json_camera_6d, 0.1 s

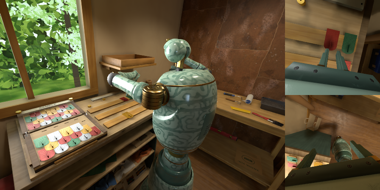R 324 -167 1261, -7 92 39, 97 15 -20, 110. L -132 -6 1188, -32 75 58, 69 -24 68, 24. Base. Camera 567, 6 -92 -40
{"right": {"position": [0.324, -0.167, 1.261], "rotation": [0.240, -0.369, 0.898, 0.969, 0.155, -0.195], "gripper": 0.110}, "left": {"position": [-0.132, -0.006, 1.188], "rotation": [-0.647, -0.621, 0.442, 0.693, -0.238, 0.681], "gripper": 0.024}, "base": [0.000, 0.000, 0.000]}

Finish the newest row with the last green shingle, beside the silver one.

{"right": {"position": [0.324, -0.167, 1.261], "rotation": [0.240, -0.368, 0.898, 0.968, 0.155, -0.195], "gripper": 0.110}, "left": {"position": [-0.110, -0.021, 1.231], "rotation": [-0.637, -0.634, 0.438, 0.699, -0.237, 0.675], "gripper": 0.024}, "base": [0.000, 0.000, 0.000]}
